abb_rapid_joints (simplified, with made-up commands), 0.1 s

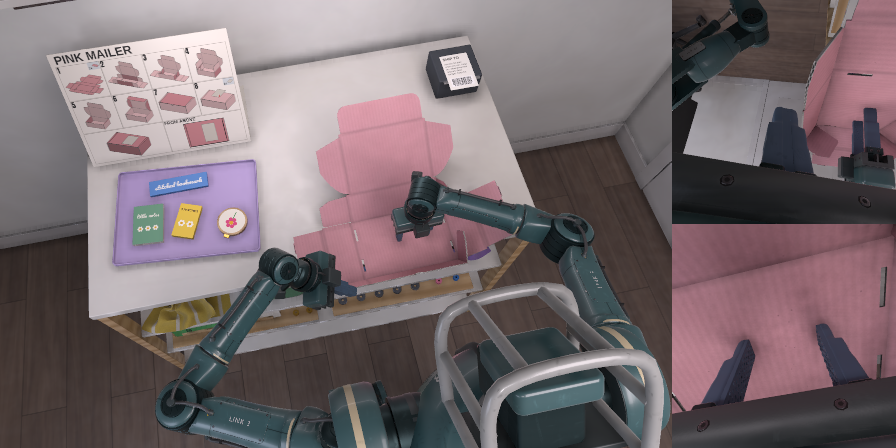R joints 69 15 -77 79 68 -93 61, 497 -34 815, 1 -1 -100, 1 -100 1, 60. L joints 51 63 -56 116 110 -73 119, 362 156 899, -16 -65 -75, 97 -25 1, 0. Torso joints 343. Base. Camera 24 242 2032, 40 -7 -91, -22 -98 -2
T_ROB_R: MoveAbsJ [69.3,14.5,-77.3,79.2,68.4,-93.1,61.0], v10, fine, tool0;
T_ROB_R: g_MoveTo 59.8;
T_ROB_L: MoveAbsJ [51.5,63.2,-56.5,116.5,109.8,-72.7,119.0], v10, fine, tool0;
T_ROB_L: g_MoveTo 0.0;
Set_torso [343.3];
Set_base [0.0,0.0,0.0];

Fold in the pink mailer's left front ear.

T_ROB_R: MoveAbsJ [68.4,14.2,-77.8,77.9,67.6,-92.0,60.3], v60, fine, tool0;
T_ROB_R: g_MoveTo 60.0;
T_ROB_L: MoveAbsJ [41.2,69.3,-56.5,118.8,110.9,-58.8,116.6], v500, fine, tool0;
T_ROB_L: g_MoveTo 1.3;
Set_base [0.0,-0.1,0.0];
